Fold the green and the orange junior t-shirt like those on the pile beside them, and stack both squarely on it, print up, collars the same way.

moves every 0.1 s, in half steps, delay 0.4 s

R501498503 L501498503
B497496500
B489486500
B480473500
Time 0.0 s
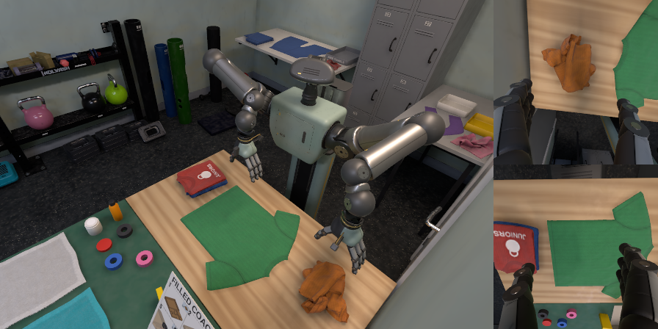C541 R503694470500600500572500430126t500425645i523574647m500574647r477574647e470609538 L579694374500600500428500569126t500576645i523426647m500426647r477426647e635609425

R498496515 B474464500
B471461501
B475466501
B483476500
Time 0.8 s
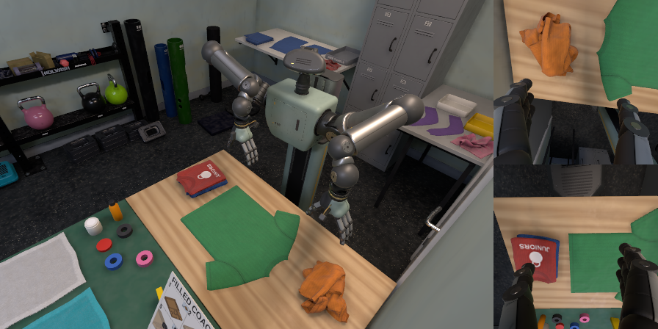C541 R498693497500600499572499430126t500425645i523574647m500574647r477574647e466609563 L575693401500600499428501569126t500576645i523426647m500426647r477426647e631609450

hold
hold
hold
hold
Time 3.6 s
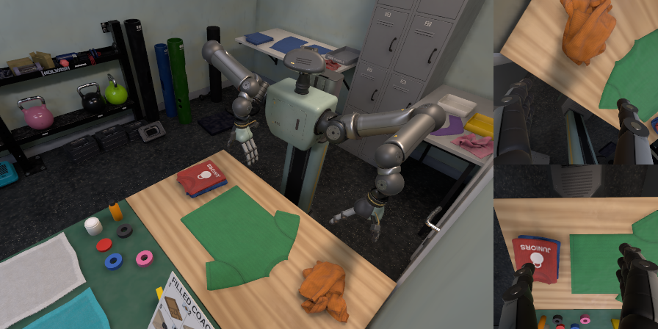C541 R499694495500600500572500430126t500425645i523574647m500574647r477574647e466608563 L602701401481598503403481514126t500576645i523426647m500426647r477426647e662623459

L491540530517476511500e526558495
L483542532517478511500e522564490
L473540533520480510500e518568485
L464538536520482510500e511564483
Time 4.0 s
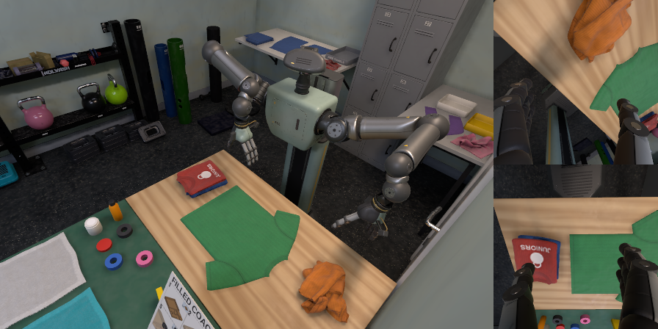C541 R499694495500600500572500430126t500425645i523574647m500574647r477574647e466609563 L604709405471595509405471491126t500576645i523426647m500426647r477426647e670633460

L455538538521484508500e504562479
L448532538519486507500e494560475
L443528540518490504500e487556471
L439522542518492504500e486556470
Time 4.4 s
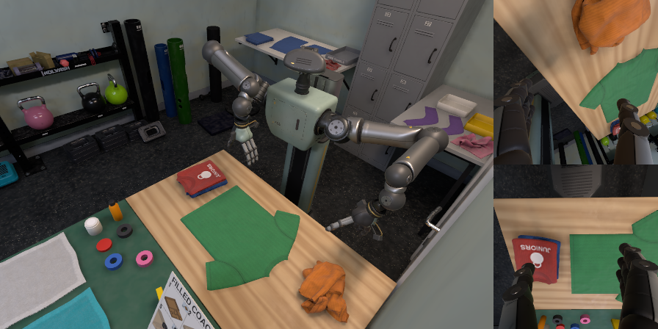C541 R499694495500600500572500430126t500425645i523574647m500574647r477574647e466609563 L598719412462591517410467472126t500576645i523426647m500426647r477426647e674647458

L436518543518494502500e477550465
L434512542516496501500e471538463
L436510543515496498500e467532463
L440504543512498496500
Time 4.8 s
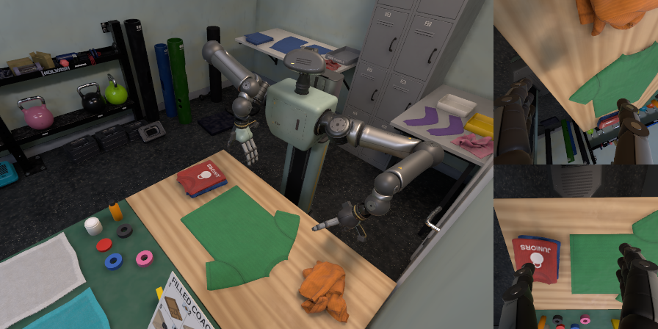C541 R499694495500600500572500430126t500425645i523574647m500574647r477574647e466609563 L586725421456586527414469460126t500576645i523426647m500426647r477426647e673660452

L443500543509500494500
L445498544508500491500e458516462
Re500498496 L450496540506500490500e454502464
L455494538503500488500e454492467
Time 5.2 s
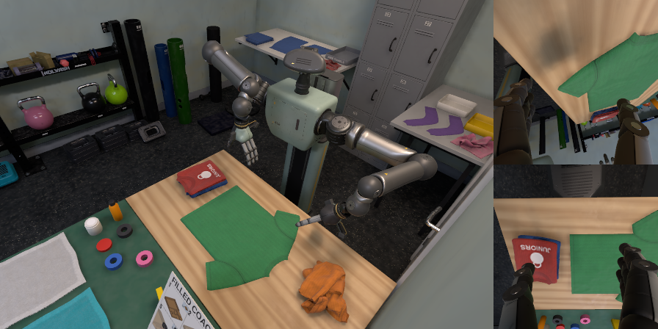C541 R499694495500600500572500430126t500425645i523574647m500574647r477574647e466609563 L572727430457583535415475454126t500576645i523426647m500426647r477426647e666667445

L458490538501500487500e452486468
L467488531497500486500e454482472
L474490526495500485500e457474474
L479490522495498485500e460470478
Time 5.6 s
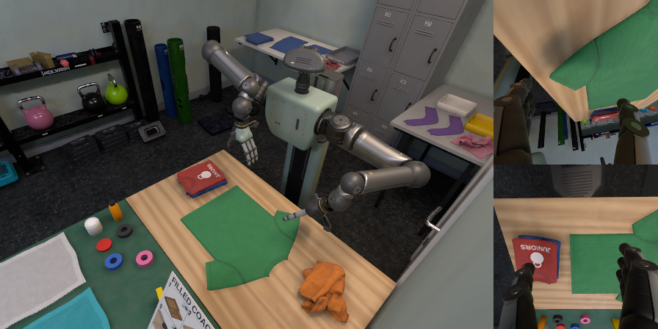C541 R499694495500600500572500430126t500425645i523574647m500574647r477574647e466608563 L561727438463585538413484453126t500576645i523426647m500426647r477426647e657668437

L484490518492496486500e461468483
L489490514491496485500e462462486
L494488510491494485500e464460490
L498488508489494484500e468456492
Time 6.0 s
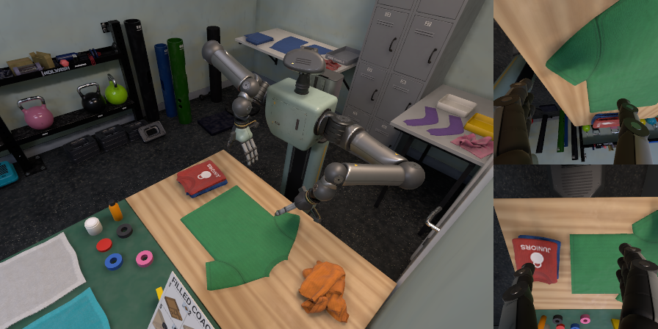C541 R499694495500600500572500430126t500425645i523574647m500574647r477574647e466608563 L555725443473589535412492453126t500576645i523426647m500426647r477426647e647662432

L502488504488494485500e473460495
L504488500487492487500e475460499
L507488497487490487500e478460501
L509488494487490487500e479458504
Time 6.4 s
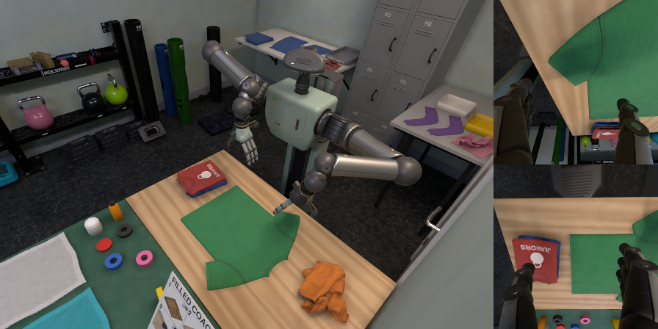C541 R499694495500600500572500430126t500425645i523574647m500574647r477574647e466608563 L553724445483595527414499449126t500576645i523426647m500426647r477426647e640654430

L509488494487492490500e482460506
L509488494487492490500e485464505
L511488493489492491500e486466508
L511488493488492493500e489468510
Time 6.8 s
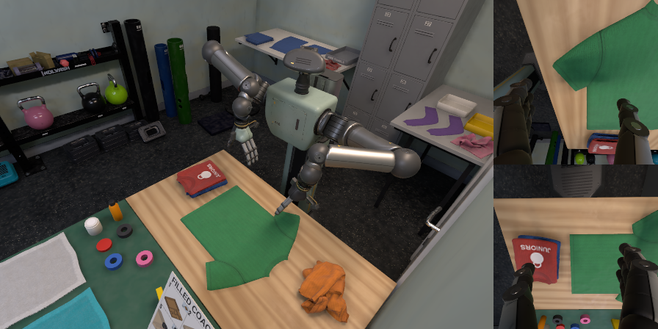C541 R499694495500600500572500430126t500425645i523574647m500574647r477574647e466608563 L555721443490598517418502443126t500576645i523426647m500426647r477426647e636645430

L510488492490492494500e490472508
L510490492491492495500e491476506
L509490494493494496500e491480506
L507492497493496496500e492484505
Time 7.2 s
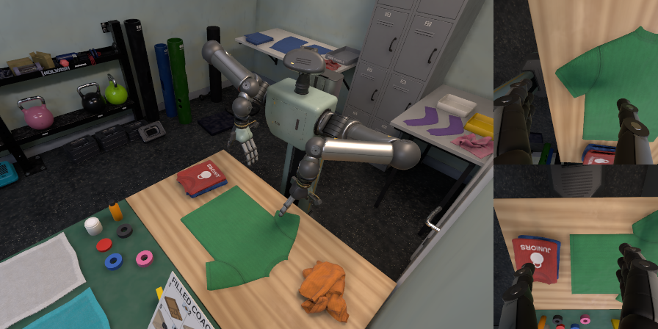C541 R499694495500600500572500430126t500425645i523574647m500574647r477574647e466609563 L557719441496600507421501438126t500576645i523426647m500426647r477426647e634638432

L506494499495496497500e492486505
L504496500497498498500
L502496501
hold
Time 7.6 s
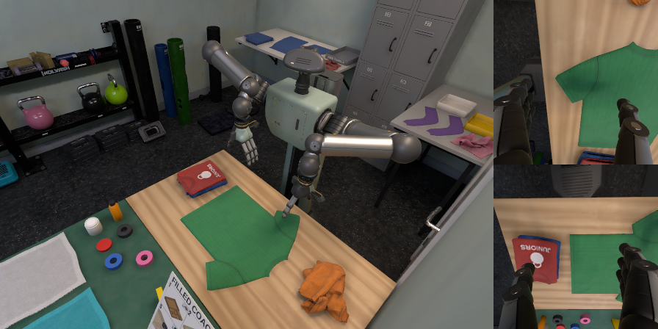C541 R499694495500600500572500430126t500425645i523574647m500574647r477574647e466608563 L559717439499600502425500434126t500576645i523426647m500426647r477426647e633633433

hold
hold
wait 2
L500496504
hold
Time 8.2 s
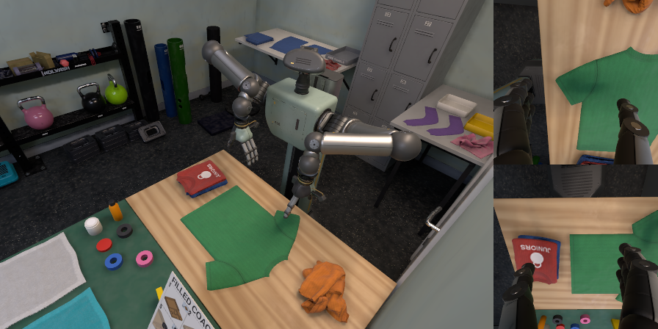C541 R499694495500600500572500430126t500425645i523574647m500574647r477574647e466608563 L560717438500600500425500434126t500576645i523426647m500426647r477426647e632632434

hold
L500498504
R501504503500496500500t500503500i500496500m500496500r500496500 L501500506t500496500i500504500m500504500r500504500
R499510502500490500500t500507500i500493500m500493500r500493500 L501504506t500493500i500507500m500507500r500507500
R499518502500482500500t500510500i500491500m500491500r500491500 L499508506t500490500i500510500m500510500r500510500
R499524502500478500500t500510500i500490500m500490500r500490500 L498512508500498500500t500489500i500510500m500510500r500510500
R497526501498476499500t500509500i500490500m500490500r500490500 L499512509t500491500i500510500m500510500r500510500
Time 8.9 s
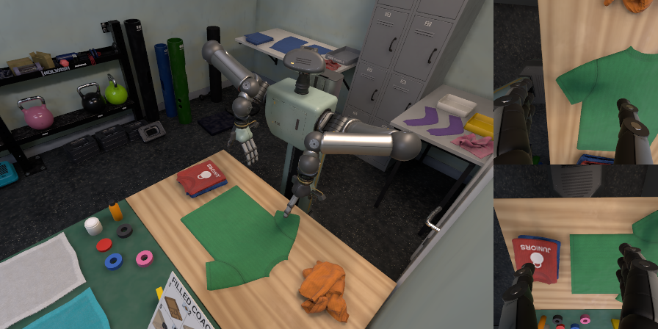C541 R499694495500600500572500431126t500425645i523573647m500573647r477573647e466609562 L560717439500600500425500434126t500575645i523427647m500427647r477427647e632632434

R497526501498476499500t500507499i500489499m500489499r500489499 L501512510t500493500i500510500m500510500r500510500
R497524501500478500500t500506499i500489499m500489499r500489499 L499512509t500494500i500511500m500511500r500511500
R499524502500478500500t500506500i500489500m500489500r500489500 L500512507t500494500i500511500m500511500r500511500
R499526502500476500500t500507499i500490500m500490500r500490500 L500512507t500493500i500511500m500511500r500511500
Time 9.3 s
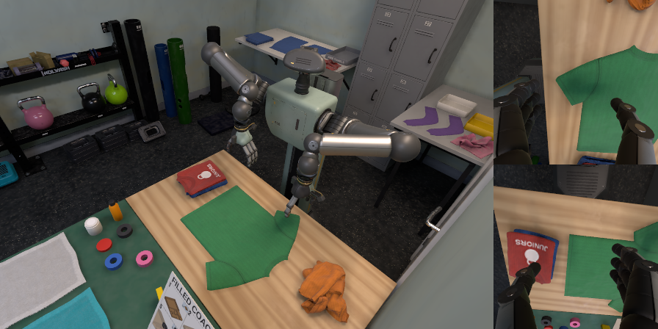C541 R498699495500600500582500443105t500437646i523560647m500560647r477560647e465610561 L560719440500600500426500433105t500563645i523440647m500440647r477440647e632633433

R497526501500476500500t500508499i500489500m500489500r500489500 L499512509t500492499i500511500m500511500r500511500
R497526501500476500500t500509500i500489500m500489500r500489500 L499512509t500491499i500511500m500511500r500511500
R499524502498476499500t500510500i500488500m500488500r500488500 L499512509t500491500i500512500m500512500r500512500
R499524502498476499500t500510500i500488500m500488500r500488500e499506494 L499512509t500490500i500512500m500512500r500512500
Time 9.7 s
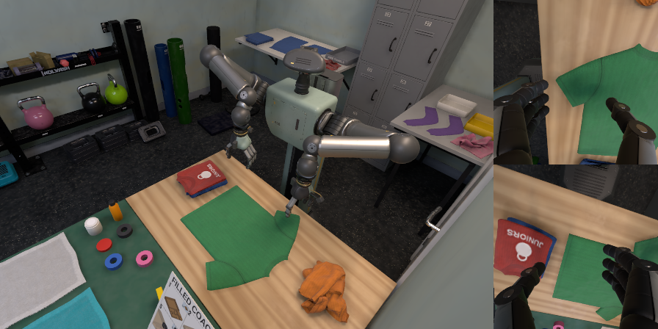C541 R498705494500600500591500459086t500444645i523547647m500547647r477547647e464613559 L560722441500600500426500433085t500556646i523453647m500453647r477453647e631634432

R496526502500476500500t500510500i500488500m500488500r500488500 L499512509t500490500i500512500m500512500r500512500
R497524501499476502500t500510500i500488500m500488500r500488500 L499512509t500490500i500512500m500512500r500512500
R497524501498478499500t500511500i500495500m500495500r500495500 L499512509t500490500i500506500m500506500r500506500
R497524501498478499500t500511500i500495500m500495500r500495500 L499512509t500489500i500505500m500505500r500505500
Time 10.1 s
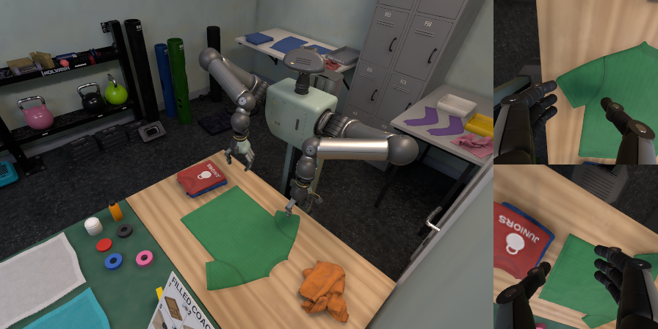C541 R497711494500600500597500476062t500454645i523533646m500533646r477533646e463615557 L559726442500600500426500433062t500547645i523467647m500467647r477467647e630635432

R497526501500476500500t500512500 L500512507t500488500
R499526502500476500500t500512500 L500512507t500488500
R499526502500476500500t500507498i500496499m500496499r500496499 L499512509t500496499i500503499m500503499r500503499e489496498
R499524502500476500500t500501500i500499500m500499500r500499500 L499512509t500489496i500507498m500507498r500507498
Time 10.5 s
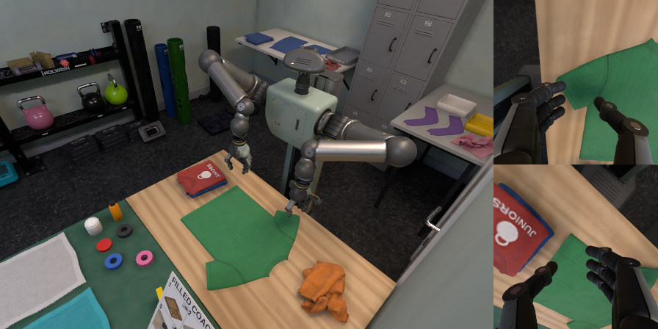C541 R497717493500600499600500493041t500465645i523524647m500524647r477524647e462617555 L559729444500600500426500433041t500535645i523477647m500477647r477477647e629636431

R497524501500478500500t500502500 L499512509t500497500i500501500m500501500r500501500
R497526501498478499500t500505499i500498500m500498500r500498500 L499512509t500496499i500501500m500501500r500501500
R497524501498476499500t500514496i500494498m500494498r500494498 L500512507t500500502i500497501m500497501r500497501
R497524501500476500500t500501500i500501500m500501500r500501500e505506489 L499512509t500500501
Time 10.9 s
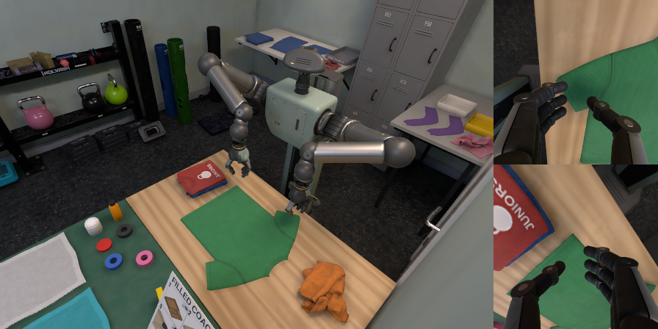C541 R496723493500600500599500512028t500475644i523520646m500520646r477520646e462619552 L559732445500600500426500433027t500525644i523481646m500481646r477481646e628636430

R499524502500476500500 L499512509
R500524500497476501500t500495502 L500512507
R497526501499478502500 L500512507498500499500
R497526501500478500500 L498512508
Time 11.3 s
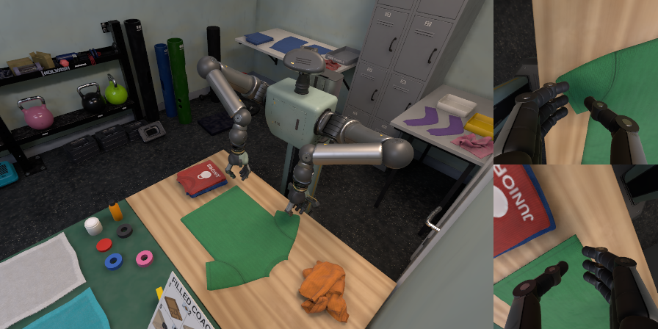C541 R496729493500600500596500530017t500482643i523517645m500517645r477517645e462621550 L559735446500600500426500433025t500522645i523480647m500480647r477480647e626638430

R497524501500476500500 L498512508
R497524501500476500500 L499512509
R499524502498476499500 L501512510
R499522502498480499500 L500510507
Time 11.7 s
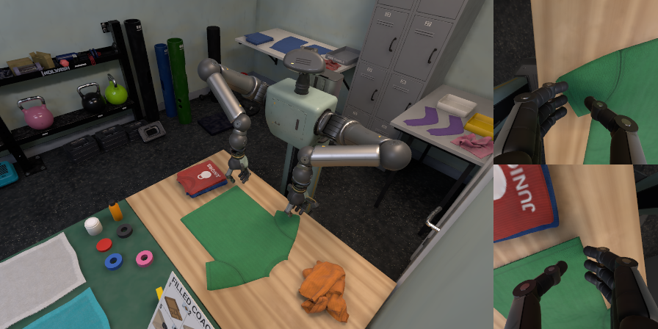C541 R495734492500600500589500546025t500478645i523521646m500521646r477521646e462623548 L559738447500600500426500433025t500523645i523480647m500480647r477480647e624639429

R496520502500482500500 L499508506
R499514502500486500500 L500506504
R500508500500490500500 L500504504
R499502502
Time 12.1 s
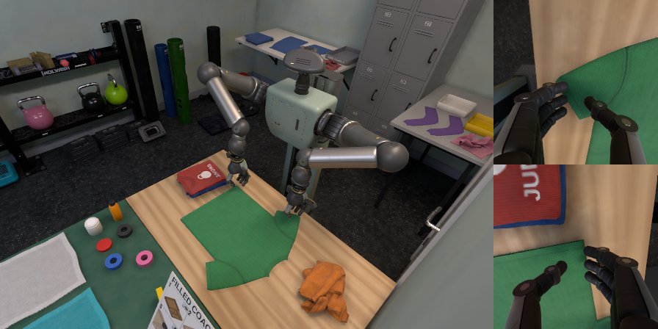C541 R495740492500600500579500561026t500477645i523521646m500521646r477521646e462626545 L559741449500600500426500433025t500523645i523480647m500480647r477480647e623640428

hold
hold
hold
L501498503500498500500
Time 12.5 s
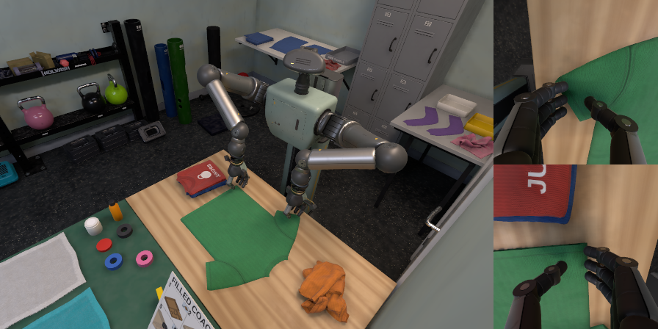C541 R494742492500600501574500567026t500477645i523521646m500521646r477521646e462627544 L558742449500600500426500433025t500523645i523480647m500480647r477480647e622640428

hold
R500498504
hold
hold
R501498503
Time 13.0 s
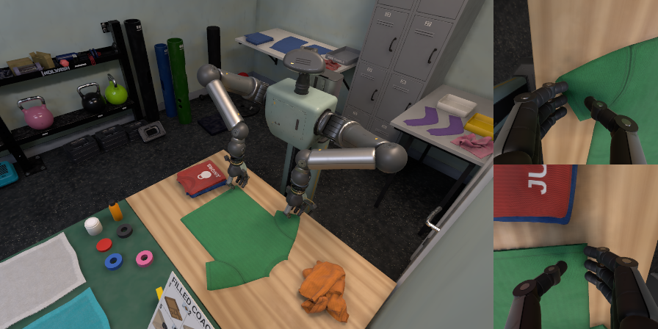C541 R494742492500600500574500567026t500477645i523521646m500521646r477521646e462627544 L558742449500600500426500433025t500523645i523480647m500480647r477480647e622640428

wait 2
R502502501 L501502503
R501506498 L501506503
R500510496 L499508502e497516493
R500510496 L499508502e501522491
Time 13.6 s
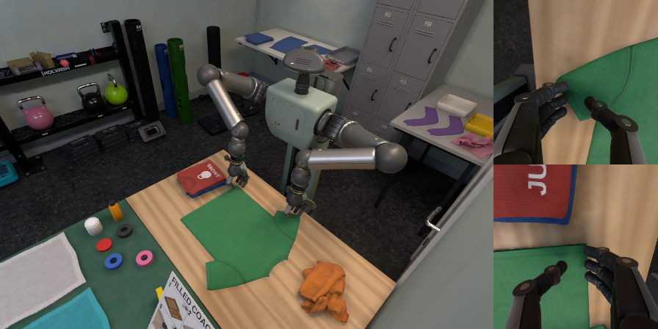C541 R494742492500600500575500567026t500477645i523521646m500521646r477521646e462627544 L558742449500600500426500433025t500523645i523480647m500480647r477480647e622640428

R501508498 L501508503
R502508501 L501508503
R502508501 L501508503
R502508501497500501500 L501508503500502500500
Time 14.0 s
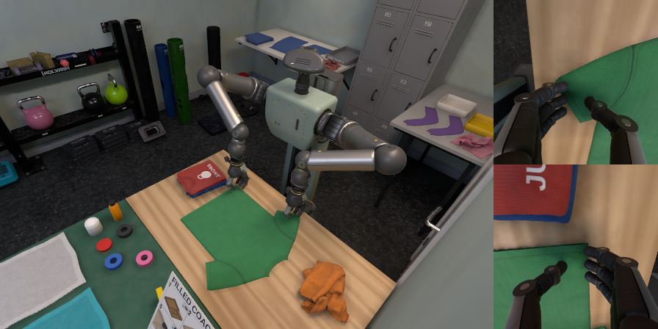C541 R494744491500600500575500567026t500477645i523521646m500521646r477521646e462628543 L558744449500600500426500433025t500523645i523479647m500479647r477479647e622643427

R499508502e503502495 L501508503
R499508502 L501508503
R501508503500500500500 L501508503
R501510503 L499508502
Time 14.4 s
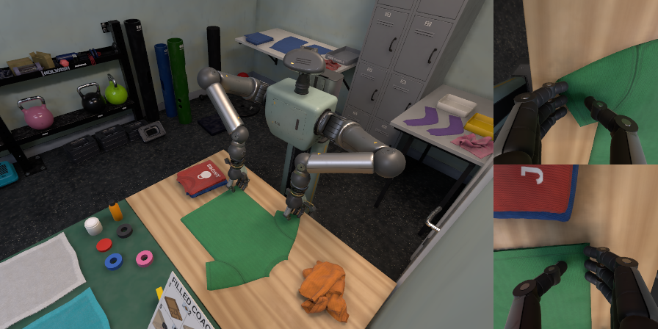C541 R495746490500600500574500567026t500477645i523521646m500521646r477521646e462630542 L558746449500600500426500433025t500523645i523479647m500479647r477479647e621645426

R501510503 L499508502
R501498503 L501496503
Ri500500501 L501496503
hold
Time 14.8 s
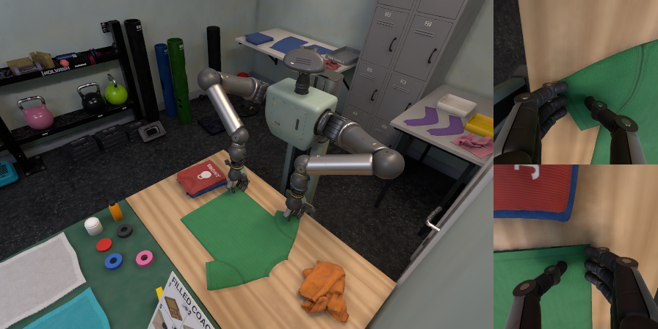C541 R495748490500600500575501567025t500478644i523521646m500521646r477521646e462630541 L558748449500600500425500433025t500522645i523479647m500479647r477479647e621646426

hold
R500500504
Rt500500501
hold
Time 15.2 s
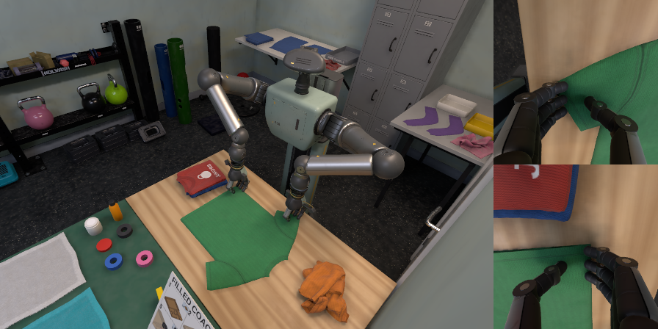C541 R495748490500600500574500567026t500477645i523521647m500521646r477521646e462630541 L558748449500600500425500433025t500522645i523479647m500479647r477479647e621646426

Ri500501500 L499500502
R500502504 L499502502
R500504504 L501504503
L501504503
hold
Lt500501500
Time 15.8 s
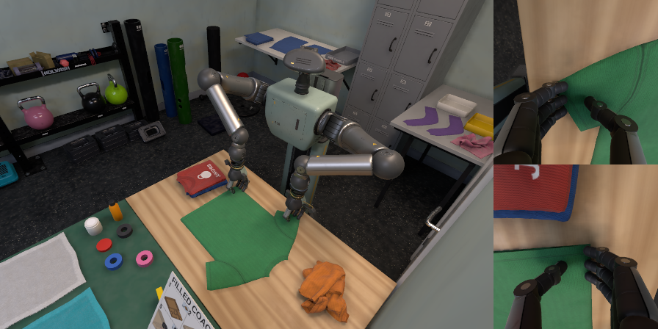C541 R495748490500600499574501567026t500478645i523521647m500521646r477521646e462630541 L558749449500600500425500433025t500522645i523479647m500479647r477479647e621646426

Rt500499500
Ri500501500 Li500499500m500499500
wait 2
Rt500502500i500499500m500499500r500499500 Lt500499500i500502500m500502500r500502500
R499504502t500505500i500496500m500496500r500496500 L499504502t500496500i500504500m500504500r500505500
R497504501 L496502500
R496504500t500505500i500496500m500496500r500496500 L496502500t500496500i500504500m500504500r500505500
R496504500t500505500i500496500m500496500r500496500 L497504498t500496500i500504500m500504500r500505499
R497504501t500504500i500496500m500496500r500496500 L497504498t500496501i500504501m500504501r500505500
R497504501t500504500i500496500m500496500r500496500 Li500504501m500504501r500505500
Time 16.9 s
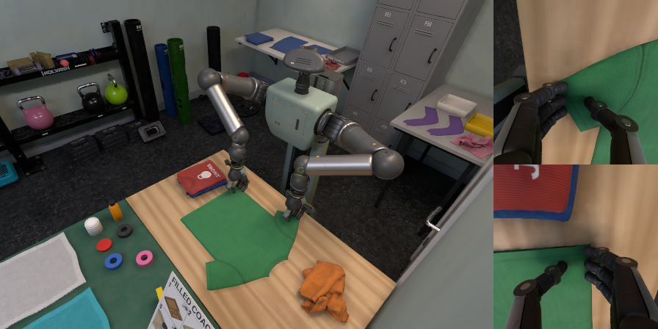C541 R495748490500600499575501567022t500479645i523519646m500519646r477519646e462630541 L558749449500600500426500433022t500521645i523481646m500481646r477482647e620646426

R496504500t500504500i500496500m500496500r500496500 L497502498t500496500i500504500m500504500r500504500
R496504500t500504500i500496500m500496500r500496500 L497504498t500495500i500505500m500505500r500505500
R497504501t500504500i500496500m500496500r500496500 L496504500t500495500i500505500m500505500r500505500
R497504501t500504500i500496500m500496500r500496500 L497504501t500496500i500505500m500505500r500505500
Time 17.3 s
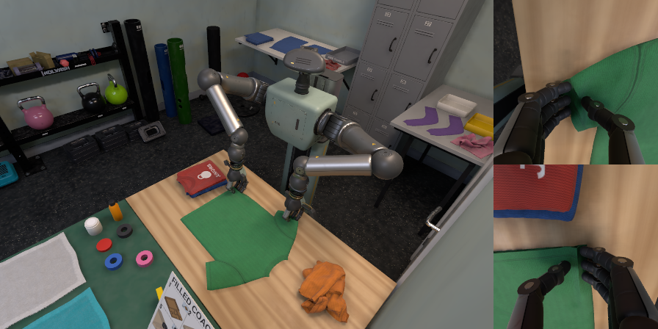C541 R494748489500600499575501567013t500484645i523514646m500515646r477515646e462631541 L557749448500600500426500433013t500516645i523485647m500485647r477488647e620646426

Rt500504500i500496500m500496500r500496500 Lt500495500i500505500m500505500r500505500
Rt500504500i500496500m500496500r500496500 Li500505500m500505500r500506500
Rt500504500i500496500m500495500r500496500 L501502503t500495500i500505500m500505500r500505500
Rt500499500i500496500m500495500r500495500 Lt500500499i500505500m500501500
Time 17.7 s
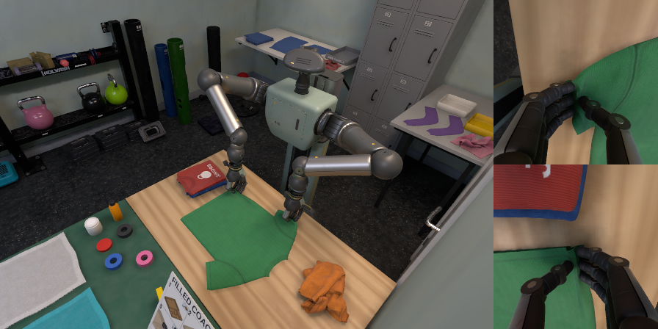C541 R493748488500600499575501567004t500488644i523510646m500510646r477510646e462631541 L556749447500600500426500433003t500512645i523491647m500491647r477493647e619646426

Ri500496501m500497500r500495500 Lt500493497i500503499m500505498r500504498
Ri500496500m500499499r500495500 Lt500481491i500508496m500512495r500510495
Rt500502500i500501500m500498499r500499500 Lt500472484i500513493m500517492r500514492
Rt500513495i500495497m500492497r500494497 Lt500471482i500512493m500519491r500513493
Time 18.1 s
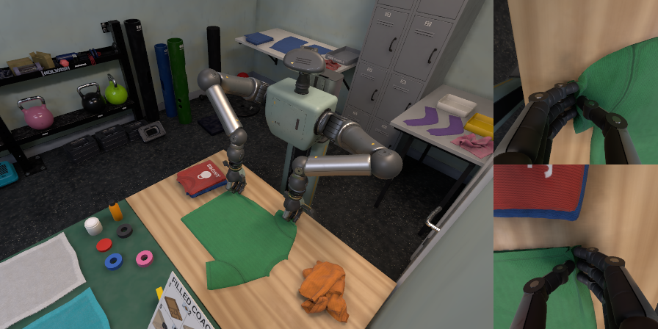C541 R493748488500600499574501567001t500490645i523506646m500508647r477506647e462631541 L556748447500600500426500433000t500510646i523496647m500493648r477498647e619646426

Rt500523488i500490494m500486494r500489494 L501504503
R499504502t500529483i500486493m500482492r500486492 Li500504498r500504498
Rt500528483 Lt500482488i500501500
Ri500495497m500480491
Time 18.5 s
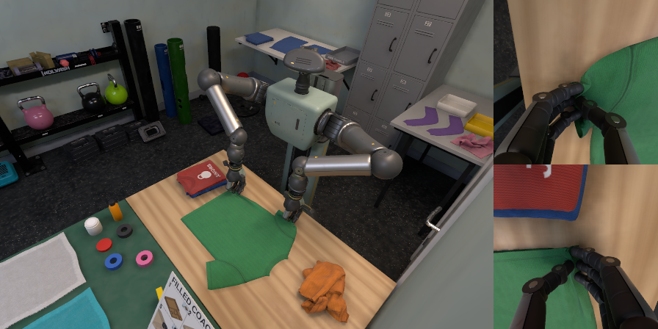C541 R493748488500600500574500567001t500489645i523503646m500507647r477503647e462631541 L556748447500600500426500433000t500506644i523506642m500491648r477509642e619646426

Ri500498499m500478491r500496498 Lt500484489
Lt500483489i500501500m500524490
Lt500480487i500503499m500526489
Lt500480487
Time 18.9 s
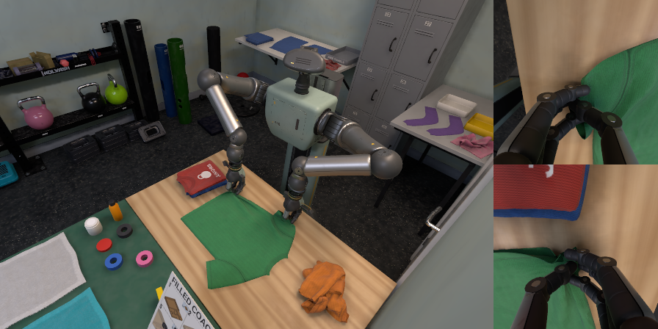C541 R493748488500600500575500567000t500494644i523490640m500510647r477492640e462631541 L556748447500600500426500433000t500497640i523511640m500489648r477514639e619646426

Lt500480487m500526490
Lm500526489
L504506505500500500500t500480486i500501500
hold
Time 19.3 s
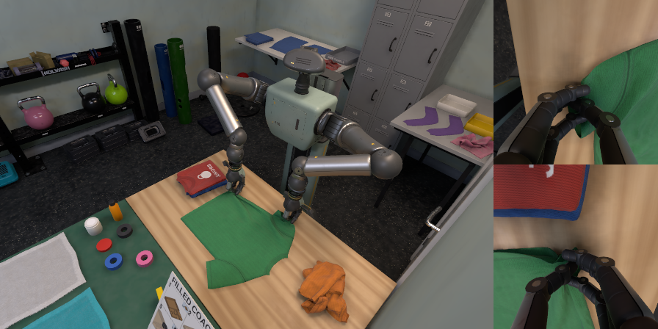C541 R493748488500600500574500567000t500494644i523490639m500510647r477490640e462631541 L556748447500600500426500433000t500498641i523512639m500489648r477514639e619646426

hold
hold
Lm500527489
hold
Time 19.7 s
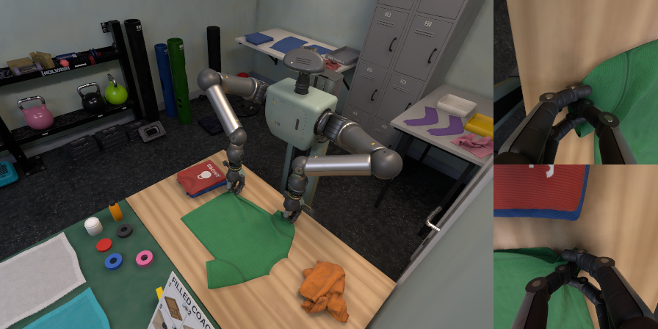C541 R493748488500600500574500567000t500494644i523490639m500510647r477490640e462631541 L556748447500600500426500433000t500498642i523514639m500489649r477514639e619646426

L502506504
R500502504 L502500501m500527488
R499498502 L500492500t500479485
R499492502 L497482498
R497488501 L493472496
R496486500500500500500i500499500 L493466496
R496484500m500475489 L492466498
R497484501t500519487 L493470496
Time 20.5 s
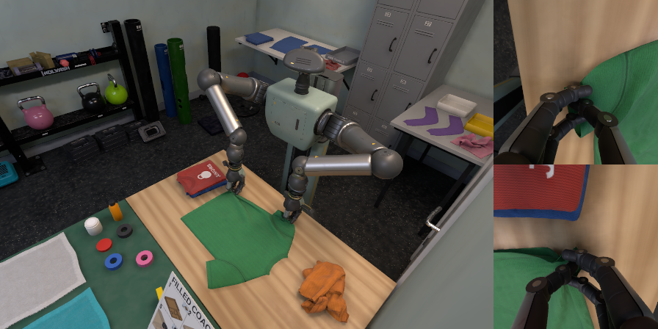C541 R493748488500600500574500567000t500496643i523490639m500511648r477490640e462630541 L556747447500600500426500433000t500497642i523514639m500488650r477514639e620645426

R497488501 L493474496
R497492501 L496480500t500509503i500482508m500509497r500482508
R500494500 L496486500
R502496501 L498492499t500509502m500507496
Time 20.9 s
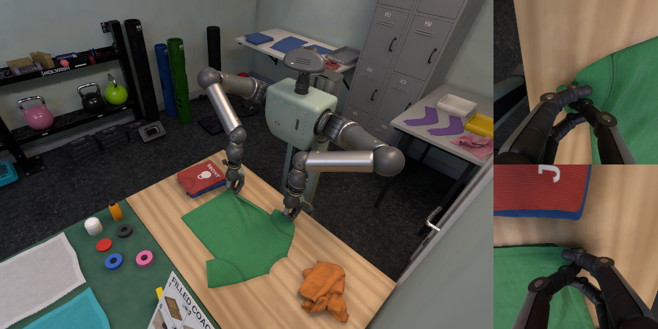C541 R492745488500600500574500567000t500500641i523489639m500513649r477490640e462629542 L554740445500600500426500433000t500497642i523514639m500487650r477514639e621642427

R501498503 Lt500493495i500500499m500513494r500500499
L501498503t500502500i500498501m500504498r500497501
Li500498501
Lt500502500i500497501m500504498r500497501
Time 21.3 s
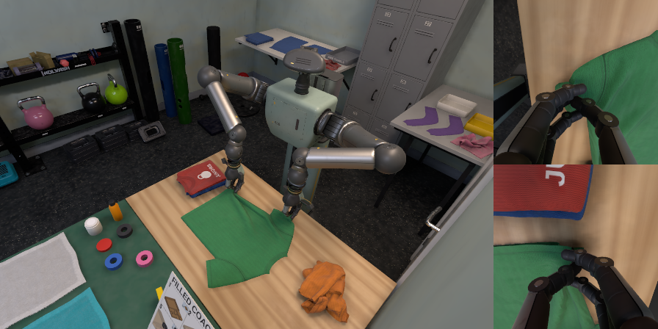C541 R492743487500600500574500567000t500500641i523489639m500513649r477490640e463628542 L553737444500600500426500433000t500503644i523500645m500490650r477500645e621641427

hold
Lt500499499m500504498
Lt500498499i500501500m500505498r500501500
hold
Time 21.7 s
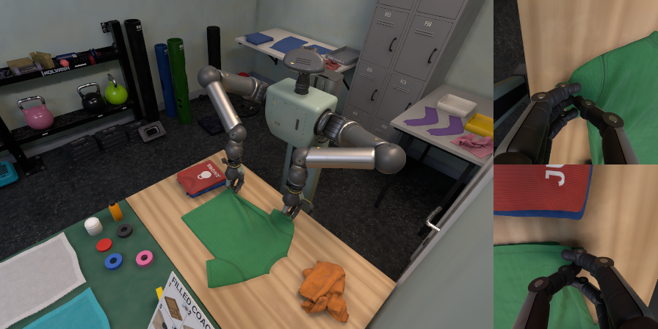C541 R491743487500600500574500567000t500500641i523489639m500513649r477490640e462628542 L553736444500600500426500433000t500506645i523497646m500491648r477497647e621641427

Lt500498499
hold
hold
hold
hold
Lm500504498
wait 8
Lt500499499
hold
hold
hold
L500500504t500502500i500496500m500500499r500496500
L500504504t500516502i500483502m500487501r500483502
L499506506t500524502i500476501m500480500r500476501
L499506506t500529500i500474500m500476499r500474500
L498506508i500481499m500481498r500481499
L498508508t500513499i500488499m500489499r500488499
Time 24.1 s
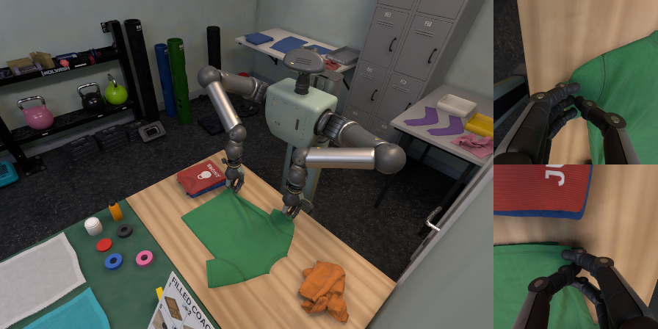C541 R492743487500600500574500567000t500500641i523489639m500513649r477490640e462628542 L553737444500600500426500433002t500509644i523493647m500489648r477493647e621641427

L499508506
L499508506t500502500
L498508508
L498508508
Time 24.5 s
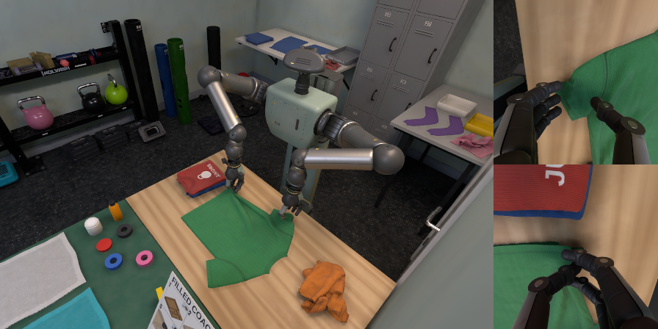C541 R492743487500600500574500567000t500500641i523489639m500513649r477490640e462628542 L553739445500600500426500433052t500536645i523467647m500466647r477467647e619642427

L499508506e491496499
L499508506
L497506505
L497506505
